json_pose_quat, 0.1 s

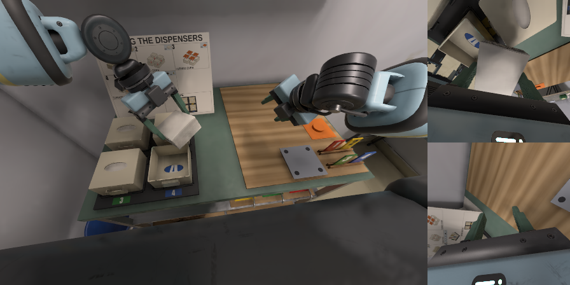R 494 -236 999, 61 6 -79, -63 -56 -53, 58. L 474 65 1004, -15 -36 -92, 68 -71 17, 87. Base. Head -8 55. Camera 185 -10 1302, 57 -8 -82, -14 -99 0
{"right": {"position": [0.494, -0.236, 0.999], "rotation": [0.175, -0.841, 0.434, -0.272], "gripper": 0.058}, "left": {"position": [0.474, 0.065, 1.004], "rotation": [0.145, 0.915, 0.349, -0.139], "gripper": 0.087}, "base": [0.000, 0.000, 0.000], "head": [-0.138, 0.958]}

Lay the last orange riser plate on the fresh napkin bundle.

{"right": {"position": [0.498, -0.302, 0.977], "rotation": [0.112, -0.819, 0.516, -0.225]}, "left": {"position": [0.446, 0.078, 0.994], "rotation": [0.085, 0.970, 0.213, -0.084], "gripper": 0.078}}
